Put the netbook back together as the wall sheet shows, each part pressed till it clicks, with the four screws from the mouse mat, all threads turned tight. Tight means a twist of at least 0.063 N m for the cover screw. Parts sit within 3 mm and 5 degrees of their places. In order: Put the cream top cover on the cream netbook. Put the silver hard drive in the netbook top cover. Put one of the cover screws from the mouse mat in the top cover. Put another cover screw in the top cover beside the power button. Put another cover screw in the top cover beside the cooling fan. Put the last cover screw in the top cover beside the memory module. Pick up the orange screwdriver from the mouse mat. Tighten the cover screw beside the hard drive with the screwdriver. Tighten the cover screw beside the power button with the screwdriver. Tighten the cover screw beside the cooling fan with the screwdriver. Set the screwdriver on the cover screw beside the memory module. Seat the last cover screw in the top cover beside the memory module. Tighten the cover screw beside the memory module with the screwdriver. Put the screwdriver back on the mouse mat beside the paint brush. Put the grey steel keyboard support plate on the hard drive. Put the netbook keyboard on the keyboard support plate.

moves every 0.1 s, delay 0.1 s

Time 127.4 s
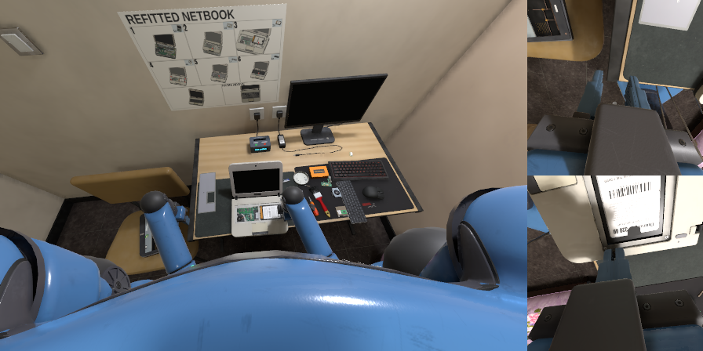C560 R523706311500600500492500600004e554650237 L410691300499600500600501507034e446650231 E495560

hold
hold
R499500499
R498500499
R498499499
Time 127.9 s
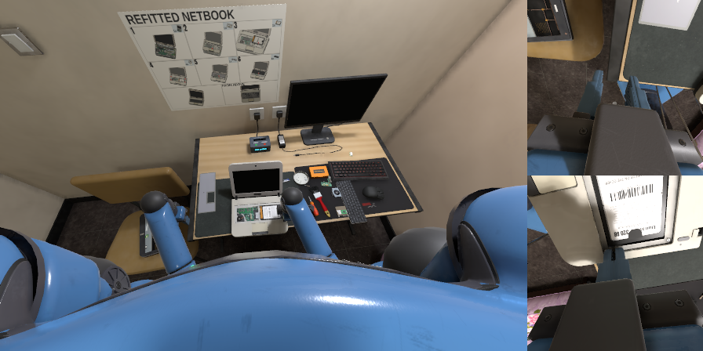C560 R522707310500600500492500600004e554650237 L410691300499600500600501507034e446650231 E495560

R498498499
R497498500
hold
R499500500
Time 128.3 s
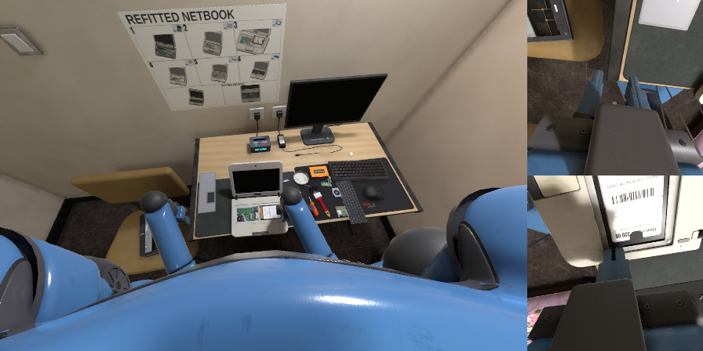C560 R521707310500600500492500600004e554650237 L410691300499600500600501507034e446650231 E495560

hold
R501500500
R502500500
hold
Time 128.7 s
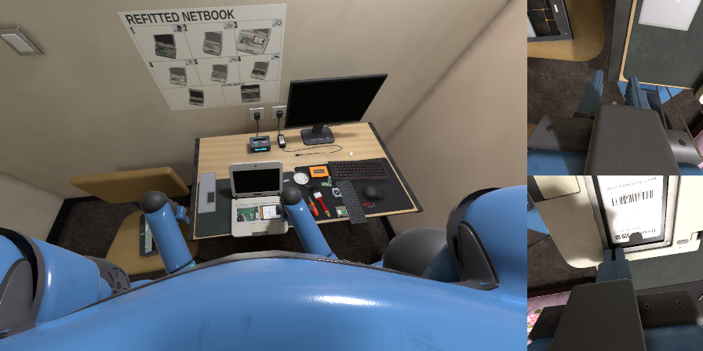C560 R521707310500600500492500600004e554650237 L410691300499600500600501507034e446650231 E495560

hold
hold
R500497500
R497495499
R482493498
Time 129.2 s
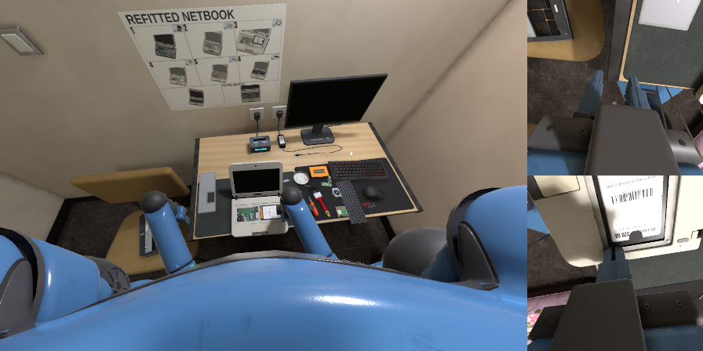C560 R522706310500600500492500600004e554650237 L410691300499600500600501507034e446650231 E495560

R465493496
R454496495
R448498495
R446499494
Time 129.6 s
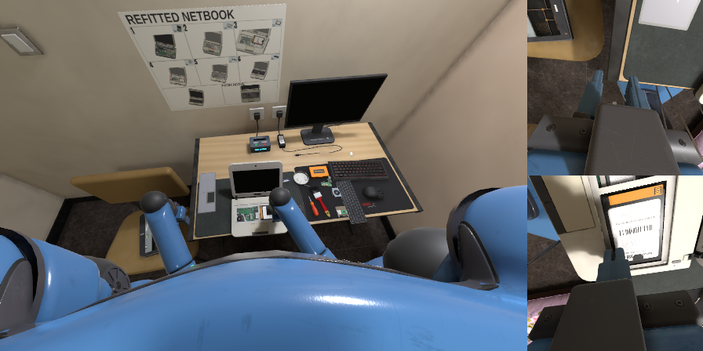C560 R508704309500600500492500600004e553651243 L410691300499600500600501507034e446650231 E495560

R446500494
R447500494
R447500494
R450500494
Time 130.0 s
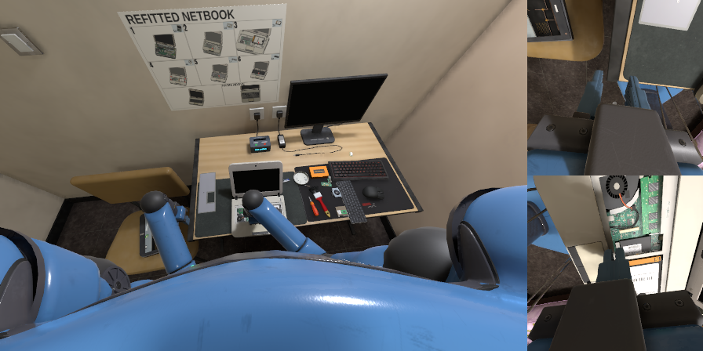C560 R485704306501600500492500600004e544651253 L410691300499600500600501507034e446650231 E495560

R456501495
R467503496
R477503497
R485503498
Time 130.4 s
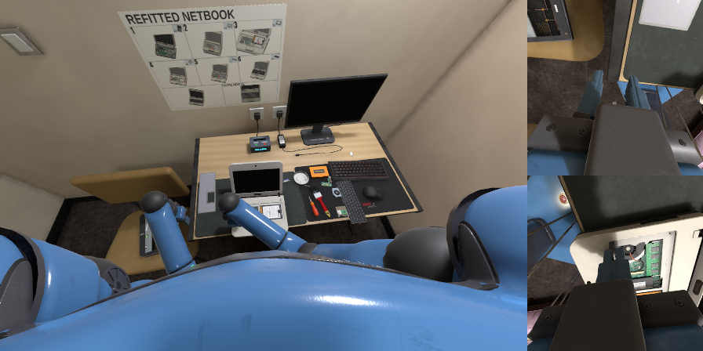C560 R466705304501600500492500600004e532649259 L410691300499600500600501507034e447650231 E495560

R490502499
R495501500
hold
hold
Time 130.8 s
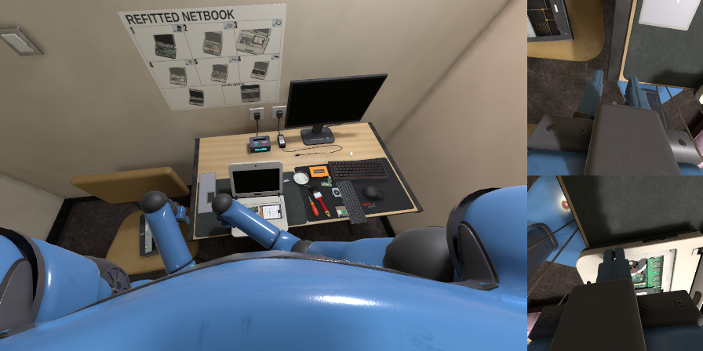C560 R461706304500600500492500600004e528648261 L410691300499600500600501507034e446650231 E495560

hold
R500502500
R500505500
hold
hold
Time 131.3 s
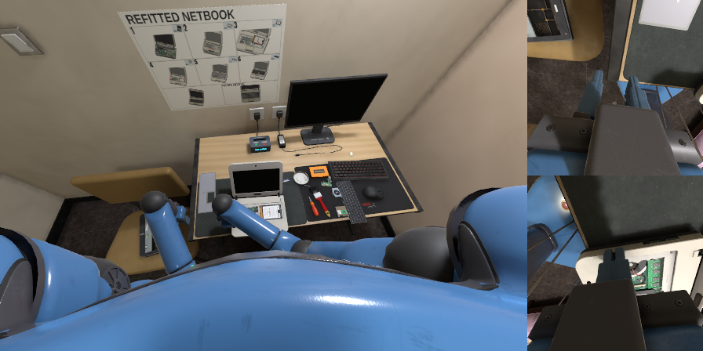C560 R461707304500600500492500600004e528648261 L410691300499600500600501507034e446650231 E495560

hold
R499500500
hold
hold
hold
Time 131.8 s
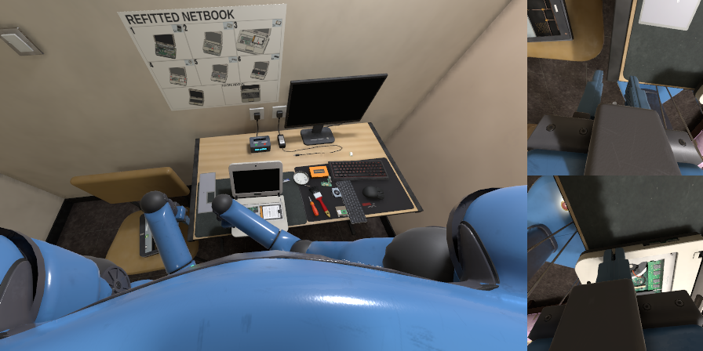C560 R461707304500600500492500600004e528648261 L410691300499600500600501507034e446650231 E495560

R500499499
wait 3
R501501500
hold
hold
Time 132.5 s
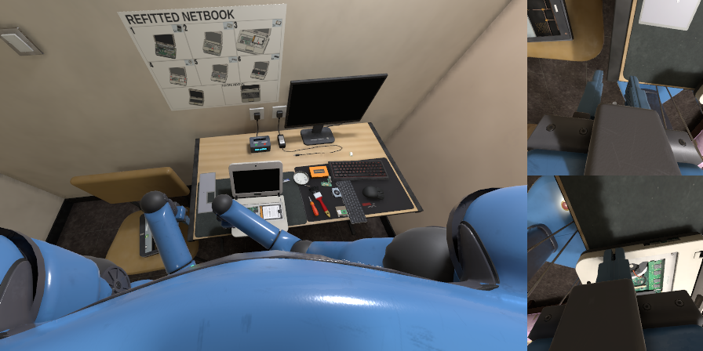C560 R461707303500600500492500600004e528648261 L410691300499600500600501507034e446650231 E495560

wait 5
R500500500
hold
hold
R500500500501500500506
hold
hold
hold
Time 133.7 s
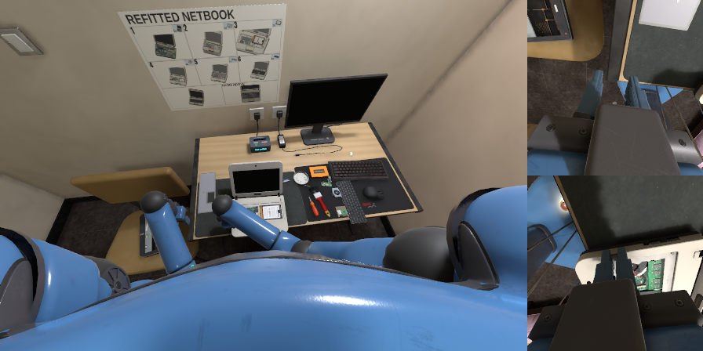C560 R461707304500600501492499600009e529648261 L410691300499600500600501507034e446650231 E495560

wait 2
R500493500
R503487501499500500500
R515487508498497500500
R530491516497494501500
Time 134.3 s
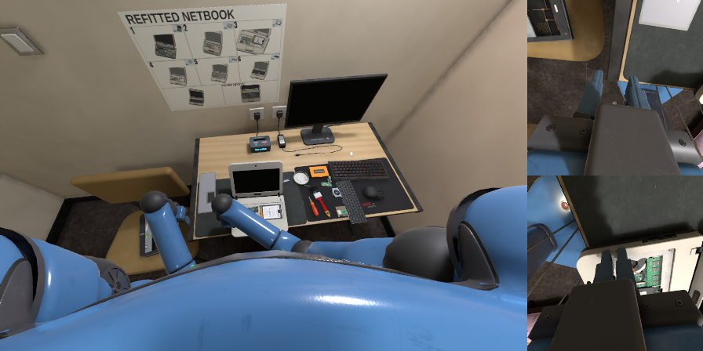C560 R461704304500600500492500600009e529648261 L410691300499600500600501507034e446650231 E495560

R542496521496492501500
R548499523495491500500
R550500524495491500500
R550499524496492501500
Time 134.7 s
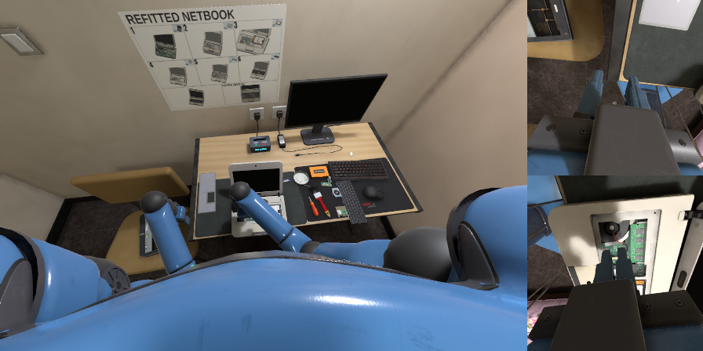C560 R478702312499600494481506598009e536649260 L410691300499600500600501507034e446650231 E495560

R550499523496493502500
R550499524496493502500
R550500524497493501500
R550501524497493502500
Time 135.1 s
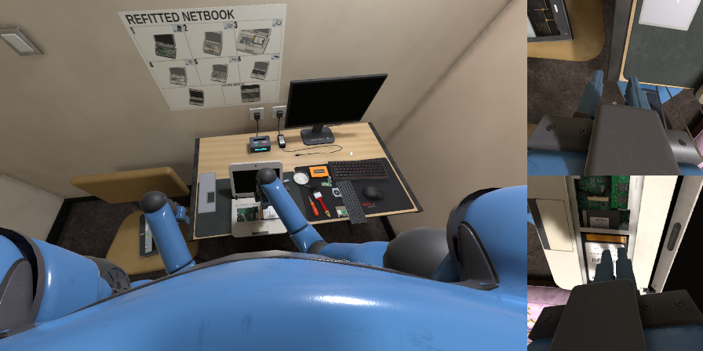C560 R500701323497599487470512595009e542650261 L410691300499600500600501507034e446650231 E495560

R550500524497493503500
R550500525498493503500
R550500525498492503500
R551500525497491503500
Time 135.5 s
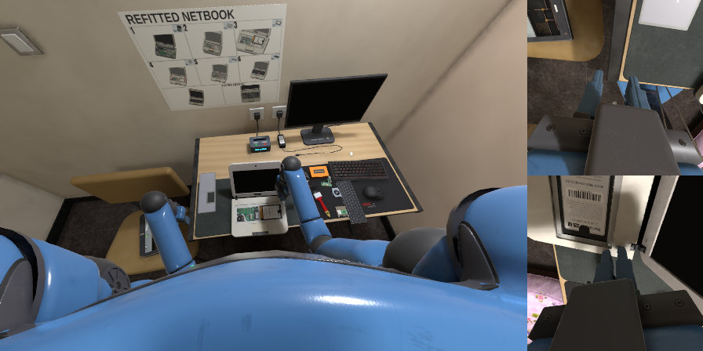C560 R522702333493598482459514590009e545649266 L410691300499600500600501507034e446650231 E495560

R550499526497491503500
R549499526498490504500
R550499526498489504500
R550499525498488505500
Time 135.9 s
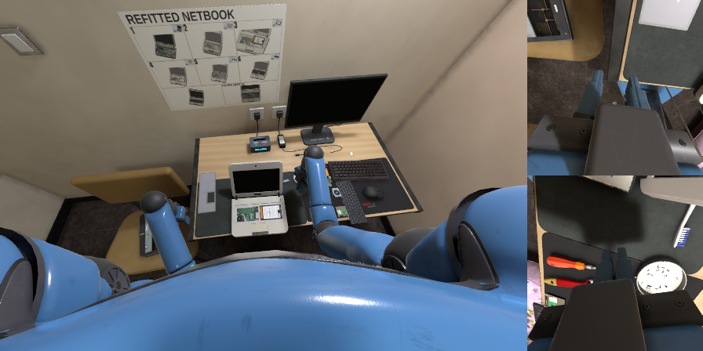C560 R544701344489597477446514583009e550646278 L410691300499600500600501507034e446650231 E495560

R550500525499488505500
R549501524501487505500
R545503521502488505500
R539506517502490505500
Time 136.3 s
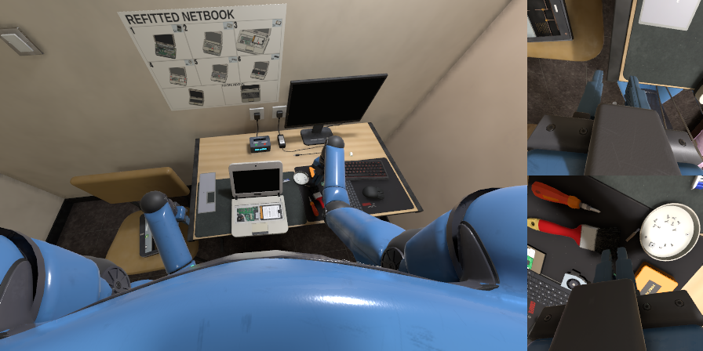C560 R566702354486595473430510571009e559639292 L410691300499600500600501507034e446650231 E495560

R523512510501493503500
R508517503
R500515500
R499510501
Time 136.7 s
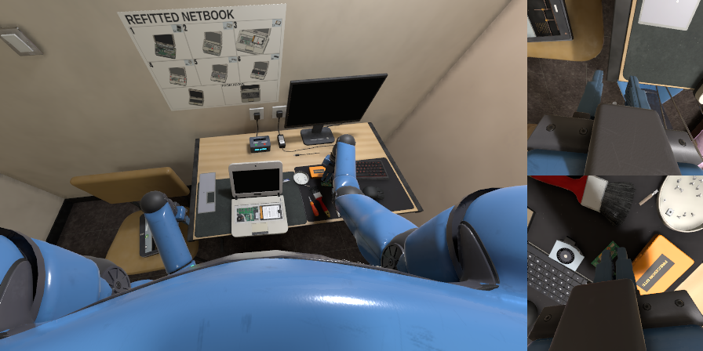C560 R577707359484595472423505563009e565632301 L410691300499600500600501507034e446650231 E495560

R500505500
hold
hold
hold
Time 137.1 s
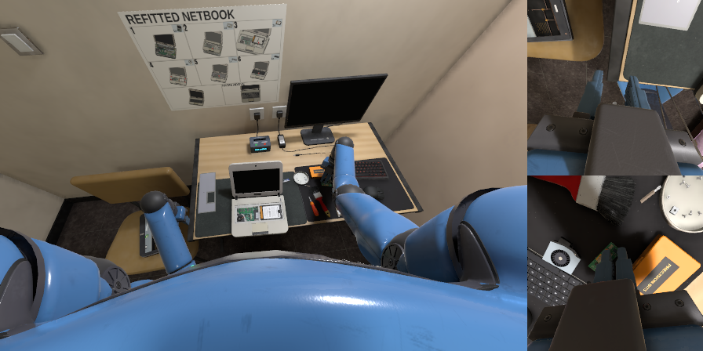C560 R577710359484595472423505563009e565632302 L410691300499600500600501507034e446650231 E495560

R500503500
R500507500501500499500
R500507500
R500505500
